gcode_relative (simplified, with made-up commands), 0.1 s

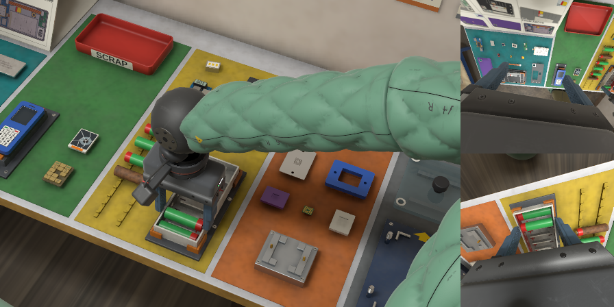R 535 92 43, 0 0 -100, -13 99 0, 71. L 677 605 303, 0 0 -100, 0 -100 0, 110. Camera 6 -255 932, 57 30 -76, 51 -86 5

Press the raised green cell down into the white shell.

T1 G91 G1 X-0.2 Y0.0 Z3.0 A0.0 B0.0 C0.0 S39.0
